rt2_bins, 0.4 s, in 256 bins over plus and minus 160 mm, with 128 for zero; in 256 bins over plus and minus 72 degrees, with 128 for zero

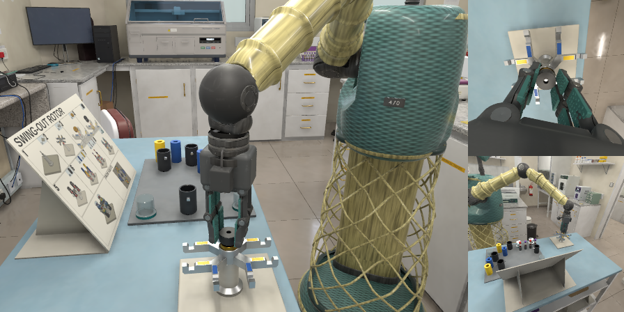R 930 -219 140, -1 0 -100, -18 98 0, 31. Camera 1387 5 475, -84 -40 -37, -43 90 1

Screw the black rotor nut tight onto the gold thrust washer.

0 128 127 128 128 128 127 255
